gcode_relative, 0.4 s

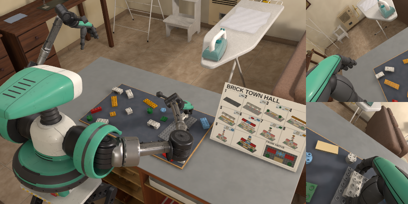R 636 -254 41, 1 4 -100, 98 -22 0, 58, tips 15 9 124, 23 82 125, 6 82 125, -10 43 56, -22 42 51. L 556 215 446, 0 0 -100, -100 0 0, 96, tips 15 12 123, 21 -106 124, 4 -106 125, -13 -107 122, -28 -104 102. Base. Camera -446 -755 1148, 65 41 -64, 47 -88 -8

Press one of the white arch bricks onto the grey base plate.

T1 G91 G1 X0.2 Y-0.7 Z-7.1 A0.0 B0.0 C0.0 S43.0
T1 M100 (index) 0.0 -1.1 -0.2
